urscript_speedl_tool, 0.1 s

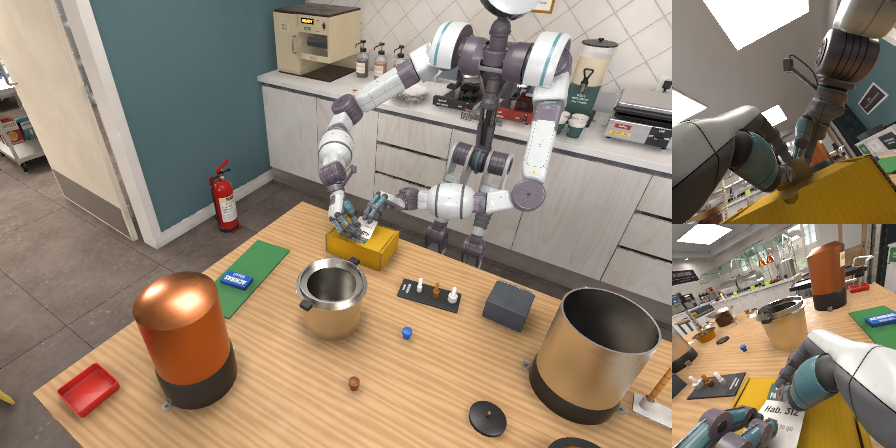R 74 890 1202, 63 66 -41, -54 0 -84, 0, tips 21 50 153, 30 65 155, 6 61 150. L 119 875 1262, -62 40 -68, 21 92 34, 6, tips 22 -42 154, 29 -68 153, 5 -68 154. Base. Camera 1000, 0 58 82, 100 0 0

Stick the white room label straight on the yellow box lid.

speedl(in_tool([0.000, 0.000, 0.000, 0.00, 0.00, 0.00]), a=5) # right
rq_move(255) # right
set_thumb([0.008, 0.013, -0.002]) # right
set_index([0.000, 0.000, 0.000]) # right
set_middle([0.000, 0.000, 0.000]) # right
speedl(in_tool([0.008, 0.012, -0.026, 0.00, 0.00, 0.00]), a=5) # left
rq_move(200) # left
set_thumb([0.000, 0.028, -0.002]) # left
set_index([0.000, -0.033, 0.009]) # left
set_middle([0.000, -0.026, 0.009]) # left
set_base([0.000, 0.000, 0.00])
